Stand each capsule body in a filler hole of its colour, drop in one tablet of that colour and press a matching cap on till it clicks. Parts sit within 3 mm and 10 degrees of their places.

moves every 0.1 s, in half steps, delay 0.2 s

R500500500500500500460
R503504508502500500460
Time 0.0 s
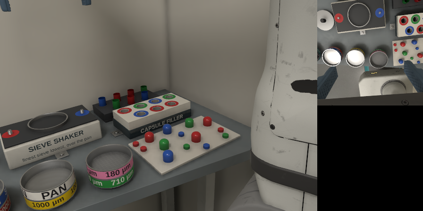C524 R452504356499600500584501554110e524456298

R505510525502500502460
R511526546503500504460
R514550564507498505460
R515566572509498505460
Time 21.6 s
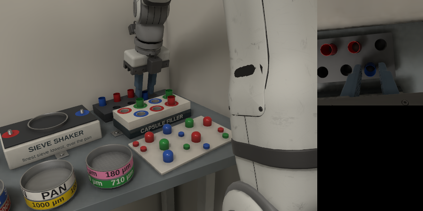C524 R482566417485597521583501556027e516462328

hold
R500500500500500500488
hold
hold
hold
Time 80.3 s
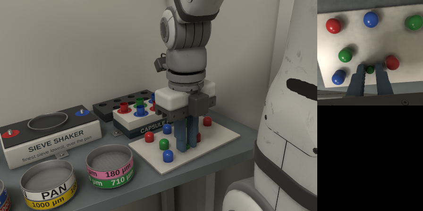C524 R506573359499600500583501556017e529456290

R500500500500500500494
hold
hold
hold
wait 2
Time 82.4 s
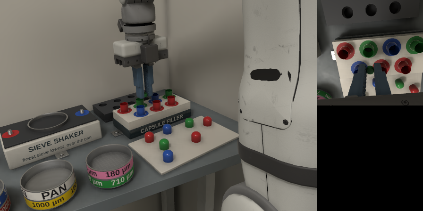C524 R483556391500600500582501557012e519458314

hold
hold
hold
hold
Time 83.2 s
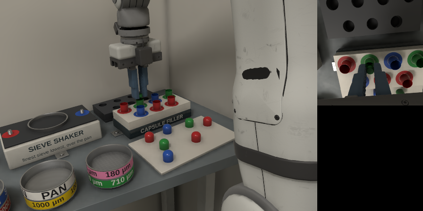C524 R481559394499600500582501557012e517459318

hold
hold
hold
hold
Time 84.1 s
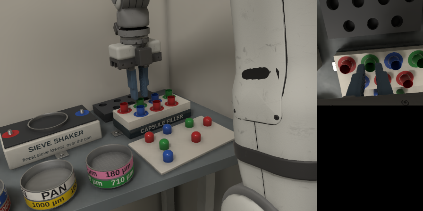C524 R481557394499600500582501557022e517459317

R554506440
R556524434
R549540444
R538544456
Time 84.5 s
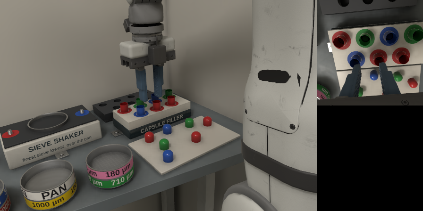C524 R490557384499600500582501557029e522457308

R521538476
R509528489498500500500
hold
R500504500
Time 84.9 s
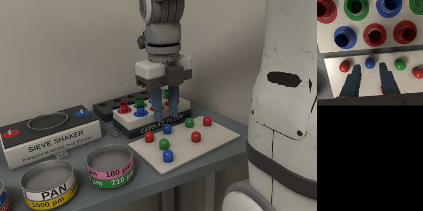C524 R496565376499600500583501556029e525456302

hold
hold
R500510500
R500520500
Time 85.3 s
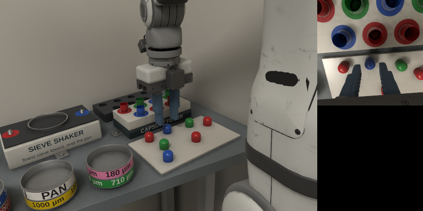C524 R497566376499600500583501556029e524456303

R500526500
R500524500
R500518500
R500512500
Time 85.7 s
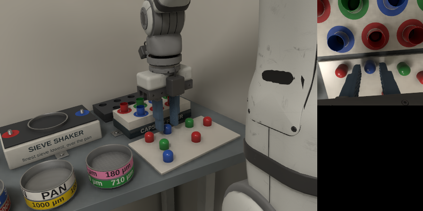C524 R497571376499600499583501556029e523457305

hold
hold
R500500500500500500488
hold
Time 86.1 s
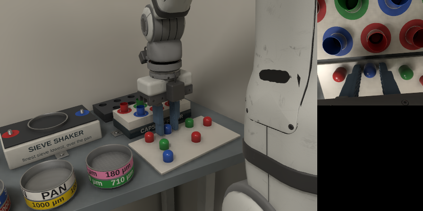C524 R497573376499600500583501556029e523457307

hold
hold
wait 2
R500480500
R500458504
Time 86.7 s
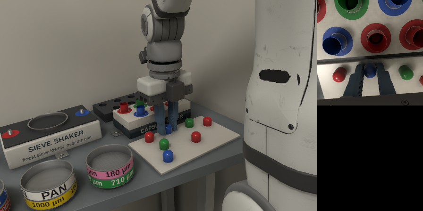C524 R496573376499600500583501556021e523457307

R495436522504500502500
R489426543506500503500
R482432566509502505500
R478450582511500507500
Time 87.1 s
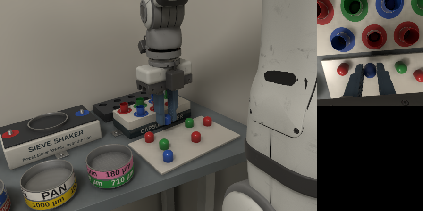C524 R496563379498600501582501557021e524456303

R478476584513500510500
R481498574513500510500
R486512551511500507500
R493516527509500505500
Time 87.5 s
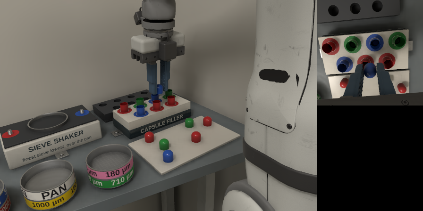C524 R491554395493599509583501556021e522457311

R497512510
hold
hold
hold
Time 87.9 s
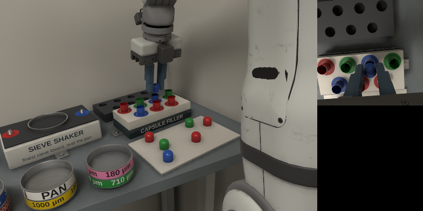C524 R490557401490598514583501556021e522458313

R500504496
R502510496
R500512500
R498510502
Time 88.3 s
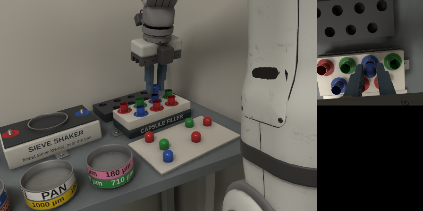C524 R490558400490598514583501556021e522458313

R498508504
R500506502498500500500
R500506502493500495500
R500506500485500490500
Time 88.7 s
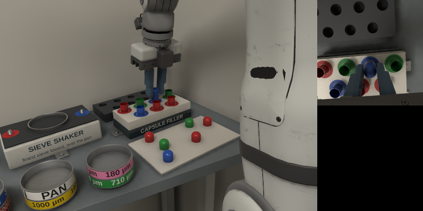C524 R490560401490598514583501556021e521458314

R500506500479500487500
R502504500481500488500
R500502500489500491500
hold
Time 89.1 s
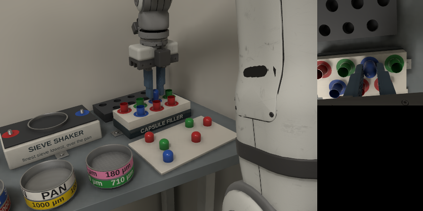C524 R490561401497600501583501556021e518460322

hold
hold
R500500500500500502510
R500500500500500500508
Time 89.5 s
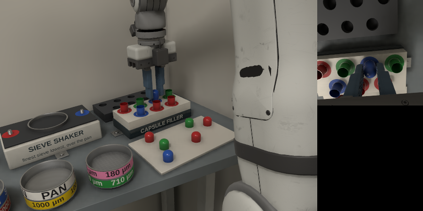C524 R490561401500600500583501556021e518460323

R502500500500500500500
hold
hold
hold
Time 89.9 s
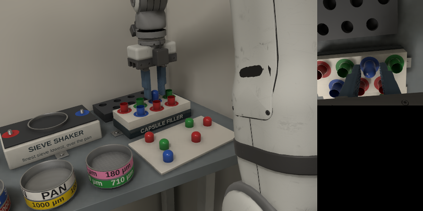C524 R490561401499600500583501556029e518460323

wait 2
R500478496
R507458493
R525456477
R545472459
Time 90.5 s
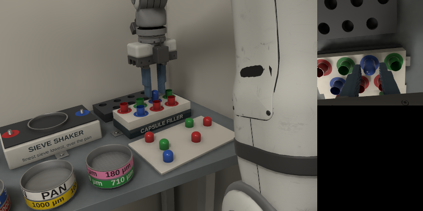C524 R490558400499600500583501556029e518460322

R562498441
R571526434
R564546441
R550554454
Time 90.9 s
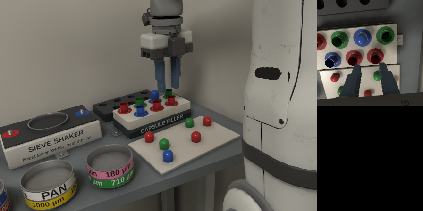C524 R502556389499600500583501556029e524457308

R530548471
R514534488
R502518496
hold
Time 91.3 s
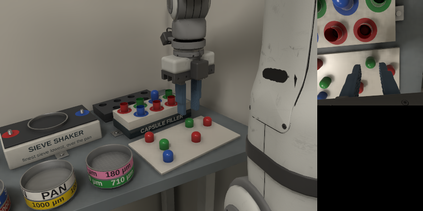C524 R510566382499600500583501556029e525457306

hold
hold
R500510500
R500520500
R500526500
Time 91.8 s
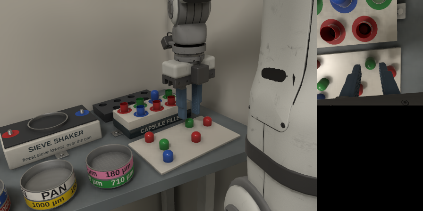C524 R510567382499600500583501556029e525457307

R500524500
R500518500
R500512500
hold
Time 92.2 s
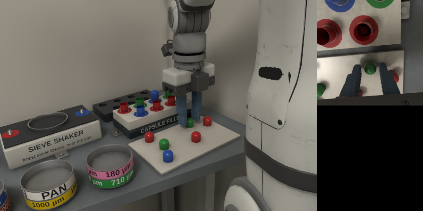C524 R510571382499600500583501556029e524457309

hold
R500500500500500500488
hold
hold
hold
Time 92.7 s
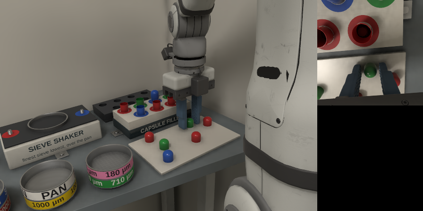C524 R510573382499600500583501556029e524457310

hold
hold
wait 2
R500478502
R497456508
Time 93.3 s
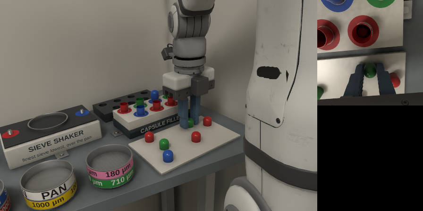C524 R510573382499600500583501556021e524457310

R489436527502500502500
R480428550505500505500
R469432571509500505500
R464448580511500507500
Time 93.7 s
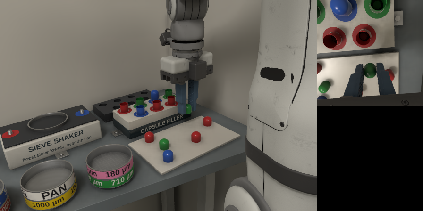C524 R508563386498600501583501556021e525457307

R464474580513500510500
R471498569513500510500
R481514544511500507500
R489520523509500505500
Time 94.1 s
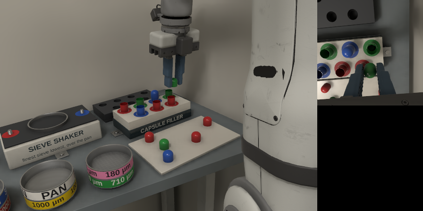C524 R500554404492599510583501556021e523458315

R497514508
hold
hold
hold
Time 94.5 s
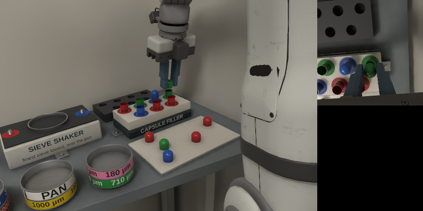C524 R499557407490599514583501556021e523459317

R500504498
R500510496
R500512500
R500510502
R500508504
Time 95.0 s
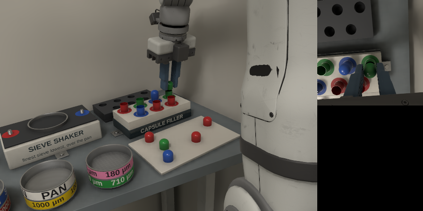C524 R499558406490599514583501556021e523459317

R498506502
R500504502493500495500
R500504500485500490500
R500506500481500488500
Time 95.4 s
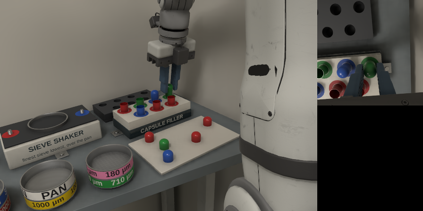C524 R499560407490599514583501556021e522459318

R500506498481500488500
R500502498487500492500
hold
hold
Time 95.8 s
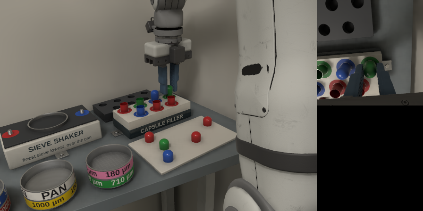C524 R499561407498600500583501556021e520461326

R502500500
hold
R500500500
R500500500500500500510
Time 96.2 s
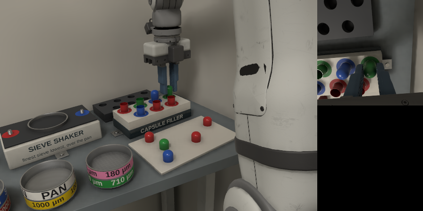C524 R499561407499600499583502556021e520461326

R500500500500500500508
hold
hold
hold
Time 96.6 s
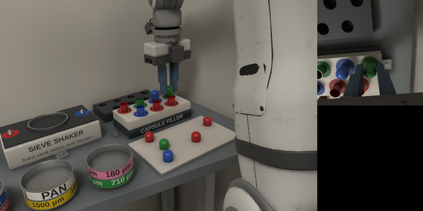C524 R499561407499600499583502556029e520461326

hold
R500482498
R505466495
R516462482
R530470467
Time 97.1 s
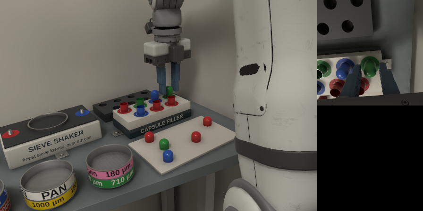C524 R499559407499600499583502556029e520461324

R547488447
R558508435
R563526431
R558536435
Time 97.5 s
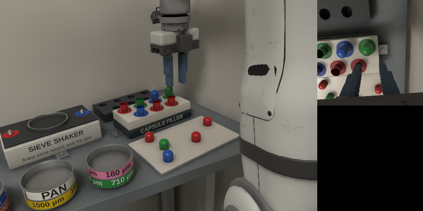C524 R505554400498600500583502556029e523459317

R549540446
R537540458
R523534475
R512524487
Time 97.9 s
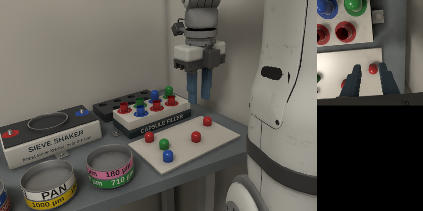C524 R518562386498600500583502556029e526457306

R505512495500500498500
R500504498
hold
hold
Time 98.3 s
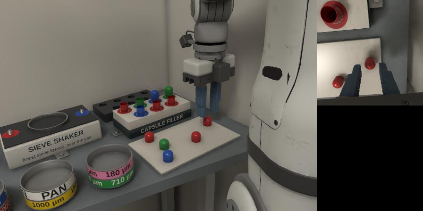C524 R520567383499600500583501556029e526457306

R500510500
R500520502
R500526502
R500524500
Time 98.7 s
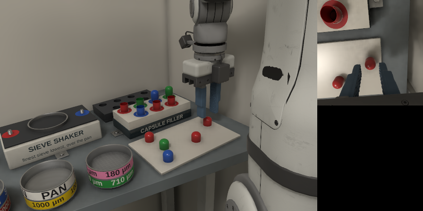C524 R520568383499600500583501556029e526457307

R500516500
R500510500
R500506500
hold
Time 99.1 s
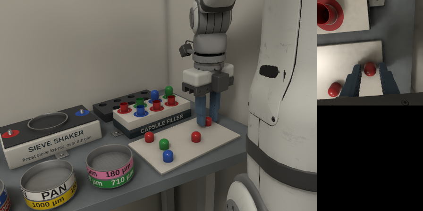C524 R520572383499600500583501556029e526457309

hold
R500498500500500500489
hold
hold
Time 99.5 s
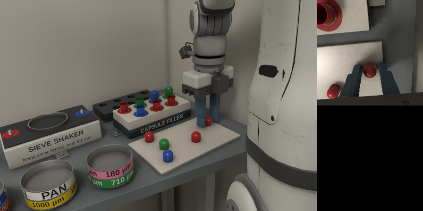C524 R520573383499600500583501556029e526457310

hold
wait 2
R494480503
R483458510
R459442523505500505500
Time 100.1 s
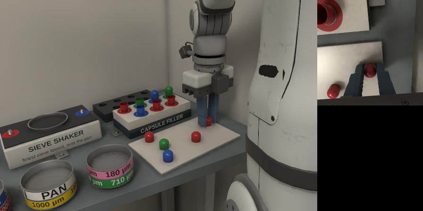C524 R520572383499600499583501556021e526457309

R437438539511500507500
R426446543513500510500
R428460542513500510500
R447480534513500510500
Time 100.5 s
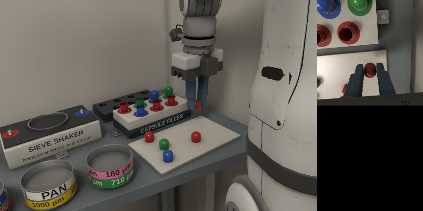C524 R510560389496600505583501556021e525457306

R467494522513500510500
R485500510
hold
hold
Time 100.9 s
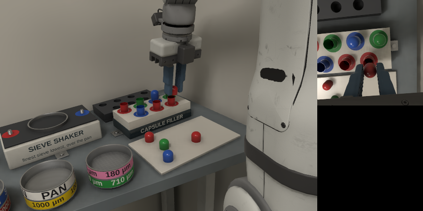C524 R500557395490599513583501556021e525457306

hold
R500506498
R500510496
R500512498
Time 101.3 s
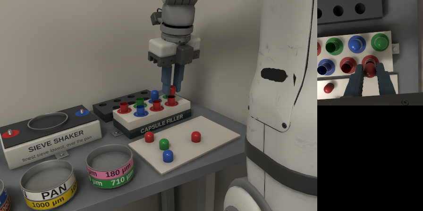C524 R500557395489598514583501556021e525457306

R500510502
R498508504
R498506504
R500504502493500495500
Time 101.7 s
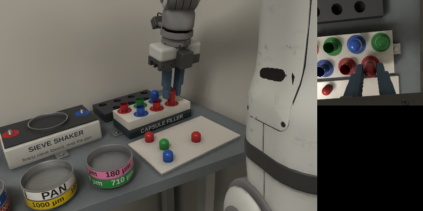C524 R500559395489598514583501556021e524457308

R502506500485500488500
R500506500482500486500
R500504498481500488500
R502502500489500493500
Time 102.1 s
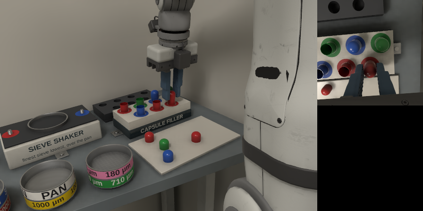C524 R500560396495600507583501556021e523457311

hold
hold
R500500500500500500500
R498500500500500500508
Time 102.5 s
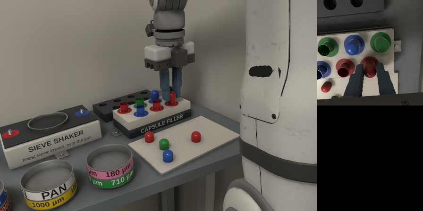C524 R500561396499600500583501556021e522459316

hold
hold
hold
hold
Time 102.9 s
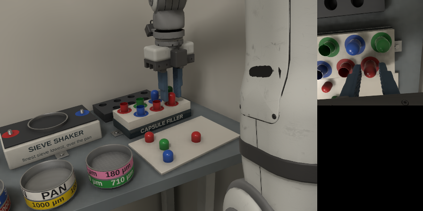C524 R500561396499600500583501556029e522458316

hold
R502484498
R503466494
R509462477
R517470458
R526488435498500500500
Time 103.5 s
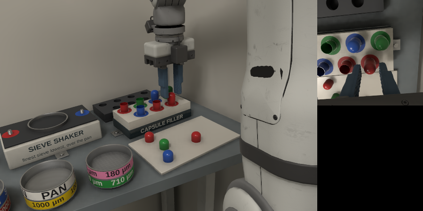C524 R500557395499600500583501556029e522458314

R532508421
R532528417
R532538419
R526542433
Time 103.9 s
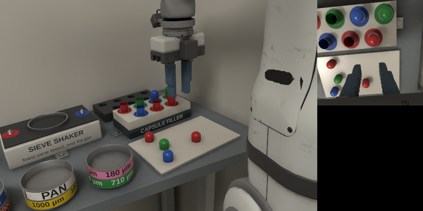C524 R505555383499600500583501556029e526456301

R520540448
R512534469
R506524485
R503512494
